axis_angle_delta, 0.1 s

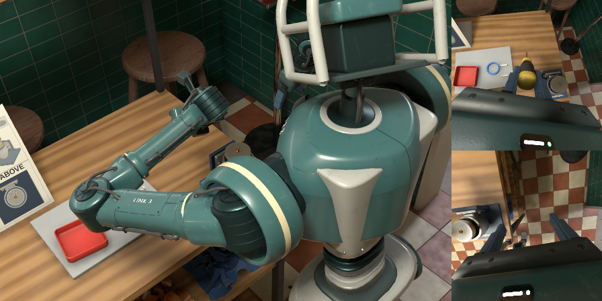R 447 -299 194, 28 3 -96, 8 -100 0, 90. L 462 41 289, 66 -13 -74, -32 -94 -13, 29. Base. Camera -403 612 1172, 57 -45 -69, -66 -75 -5

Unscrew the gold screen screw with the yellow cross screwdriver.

right position: 0.0 0.0 0.0
left position: -1.4 -1.8 2.6; rotation: 0.32 0.88 -0.35 8.6; gripper: 0.0
base: 0.0 0.0 0.0
